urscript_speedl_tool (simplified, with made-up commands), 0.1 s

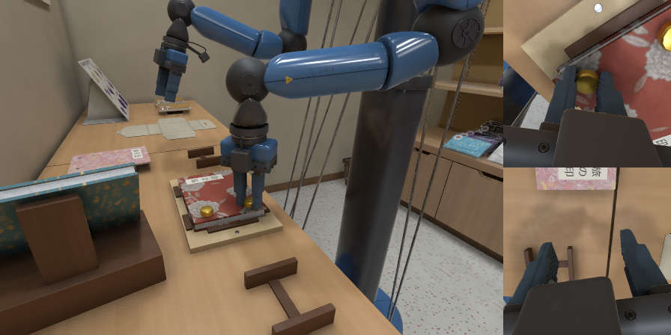R -250 127 817, -29 95 -11, -58 -8 81, 66. L -4 276 474, 0 100 0, -93 0 36, 24. Base. Camera 323, 0 40 92, 100 0 0

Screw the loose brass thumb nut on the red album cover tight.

right: speedl(in_tool([0.000, 0.000, 0.000, 0.00, 0.00, 0.00]), a=5)
right: rq_move(76)
left: speedl(in_tool([0.000, 0.000, 0.000, 0.01, 0.00, 2.01]), a=5)
left: rq_move(216)
set_base([0.000, 0.000, 0.00])
